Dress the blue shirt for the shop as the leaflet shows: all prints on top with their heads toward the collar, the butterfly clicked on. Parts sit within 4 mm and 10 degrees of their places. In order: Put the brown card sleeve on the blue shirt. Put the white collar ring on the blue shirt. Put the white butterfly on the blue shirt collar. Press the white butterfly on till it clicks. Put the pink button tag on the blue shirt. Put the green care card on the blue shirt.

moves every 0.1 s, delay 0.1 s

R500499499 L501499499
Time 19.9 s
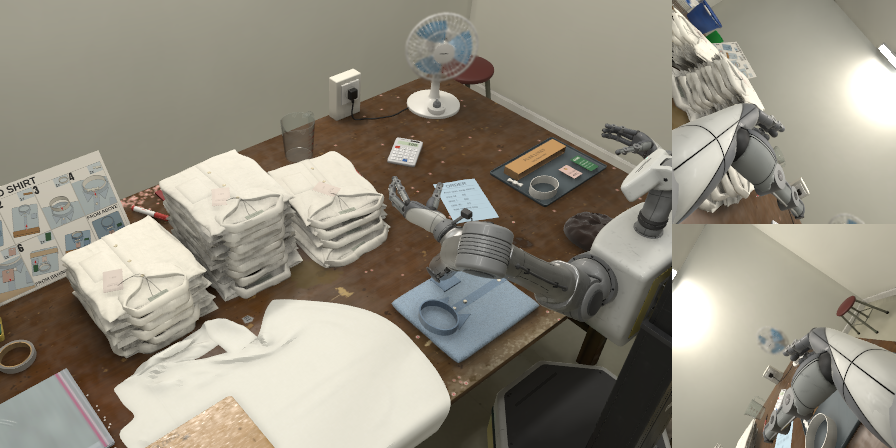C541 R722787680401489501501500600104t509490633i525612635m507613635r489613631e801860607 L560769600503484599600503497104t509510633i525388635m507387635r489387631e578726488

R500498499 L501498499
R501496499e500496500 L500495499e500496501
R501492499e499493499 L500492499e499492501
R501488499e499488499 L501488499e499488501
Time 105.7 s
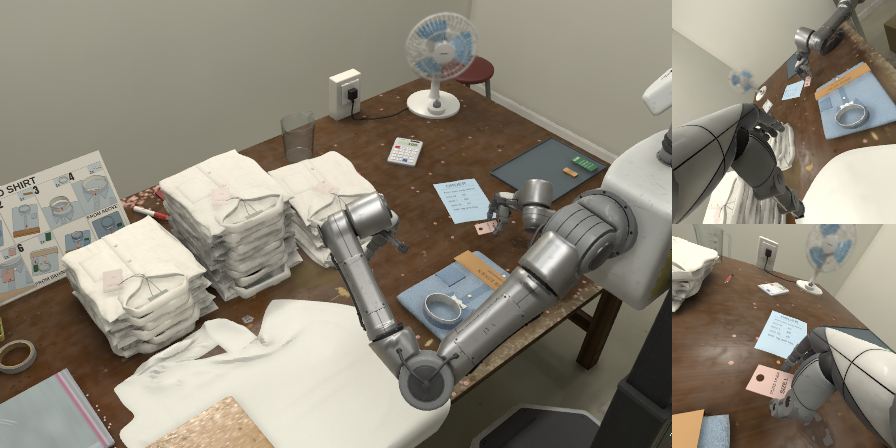C541 R621825620476597497490500599029t513518634i516578635m507547578r489544569e719797574 L528757523481597514451503413104t509510633i525388635m506387635r489387631e547760436

R474499443499485499500e486504489
R477498443499485499500e487503489
R481498446499485499500e489502492
R486499450500487499500e492499505
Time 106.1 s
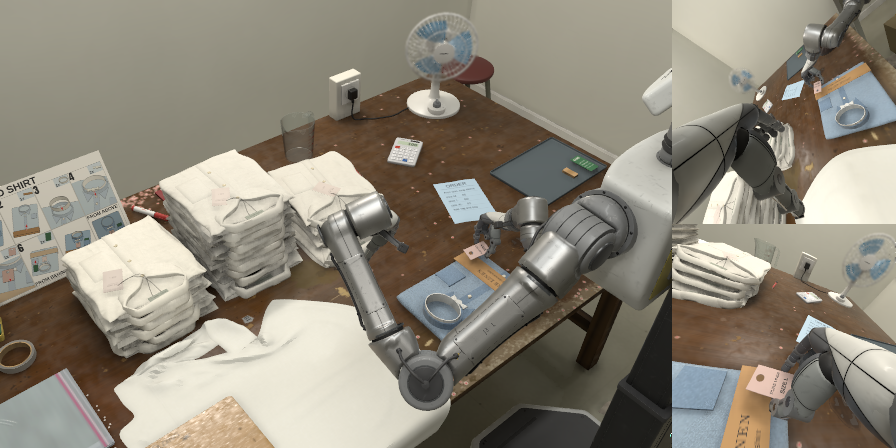C541 R610825598479598493471501596029t513518634i516578635m507547578r489544569e713798569 L528757523481597514451503413104t509510633i525388635m506387635r489387631e547760436

R491499455500489500500e494499507
R496499461499490500500e496500500
R500499467499491499500e498501494
R503499472499493499500e500501494
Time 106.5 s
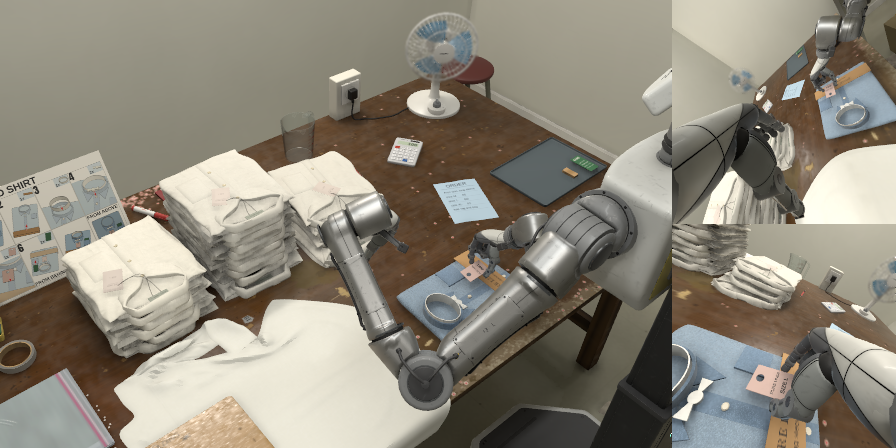C541 R604825576482598489452501588029t513518634i516578635m507547578r489544569e711798569 L528757523481597514451503413104t509510633i525388635m506387635r489387631e547760436

R503500479499495500500
R503500486500496500500
R502499493
R502499498
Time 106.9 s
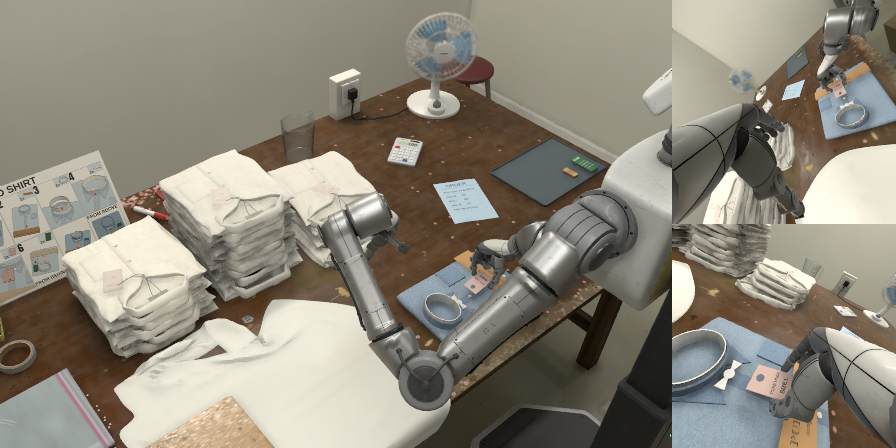C541 R605825566484598488445501583029t513518634i516578635m507547578r489544569e711799566 L528757523481597514451503413104t509510633i525388635m506387635r489387631e547760436

hold
hold
hold
R499507499500500501500
R498514498500499501500
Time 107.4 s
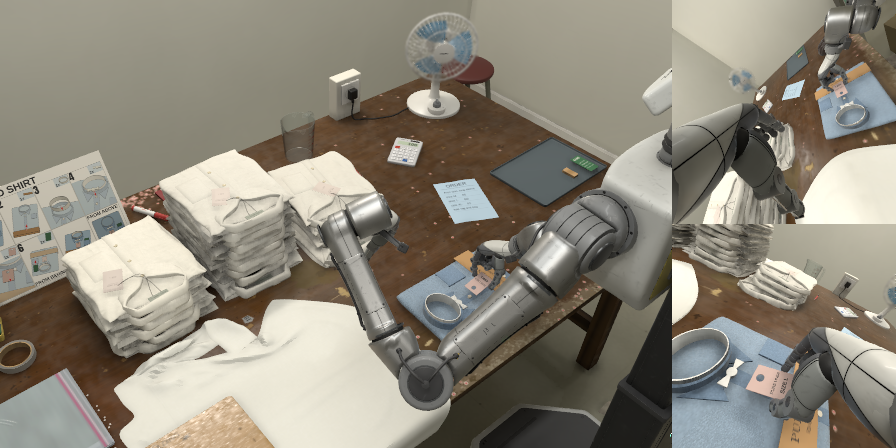C541 R605824566484598488444501583029t513518634i516578635m507547578r489544569e711799566 L528757523481597514451503413104t509510633i525388635m506387635r489387631e547760436

R498514497500499501500
R498510498
R500505498
R501502499
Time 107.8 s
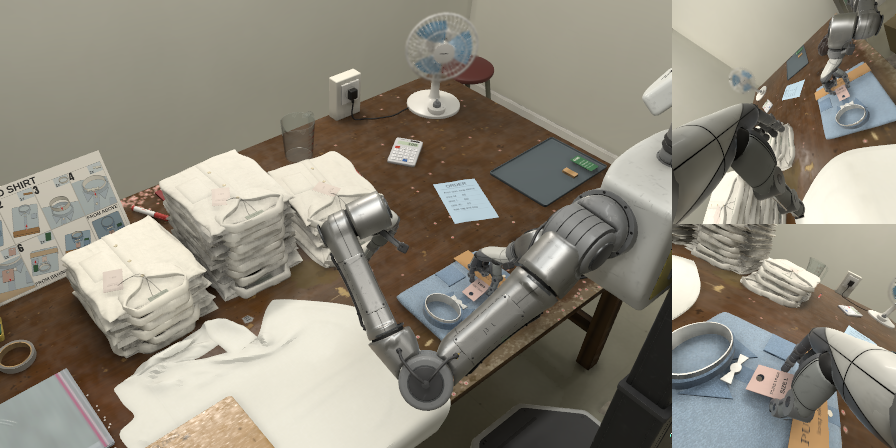C541 R604830565483598488444501583029t513518634i516578635m507547578r489544569e712799565 L528757523481597514451503413104t509510633i525388635m506387635r489387631e547760436

hold
hold
hold
R501499501500501501500
